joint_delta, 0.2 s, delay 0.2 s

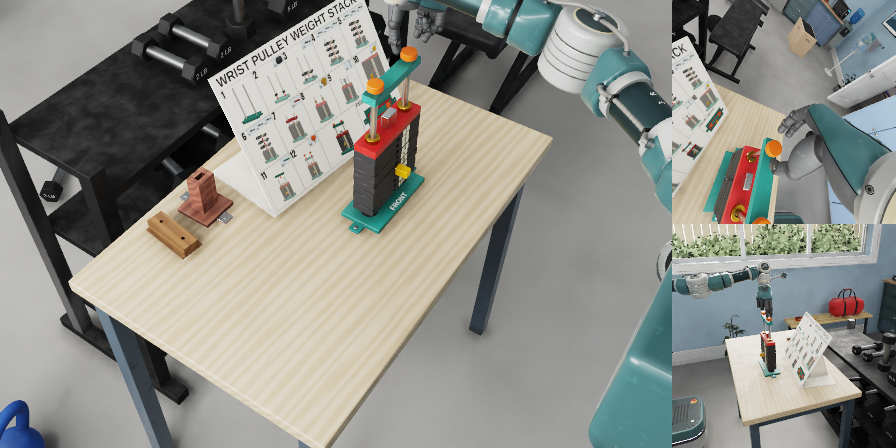R joints 91 40 -78 50 46 -111 103, 642 -448 349, 1 0 -100, -24 -97 0, 44, tips 15 17 125, 24 76 126, 6 77 125, -10 40 66, -21 39 59. Torso joints 728. Base. Camera 125 535 1108, 38 -55 -75, -83 -56 0

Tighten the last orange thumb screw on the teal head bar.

R608565392610601451532499t500500500i500500500m500500500r500500500l501500500 B500500500
